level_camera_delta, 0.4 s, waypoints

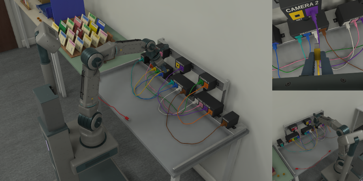R 155 1036 1530, 47 87 15, 35 -3 -93, 13. Base. Camera 1279, -1 62 79, 100 2 0

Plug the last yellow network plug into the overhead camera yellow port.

R539509547500476500487 B500500500
